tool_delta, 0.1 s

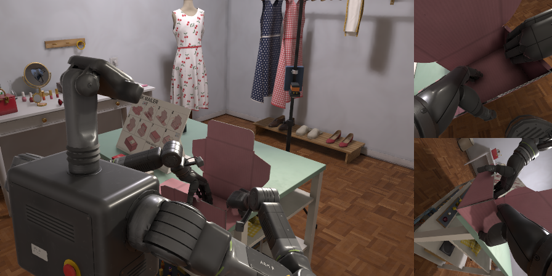R 114 695 1016, 20 86 47, -76 -18 63, 6, tips 12 39 123, 21 60 123, 4 60 124, -13 62 121, -28 64 109. L -27 683 1059, 6 94 -33, -63 -22 -75, 96, tips 16 6 123, 21 -104 125, 3 -105 125, -12 -104 122, -28 -102 103. Base. Camera 1516, 0 37 93, 100 0 0

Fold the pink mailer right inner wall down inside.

R505498509503500497494t502504499i500500500m500499500r500500500l500498499 L497503505495500499501t500502500i500498499m500498501r499501501l499498499 B500500500
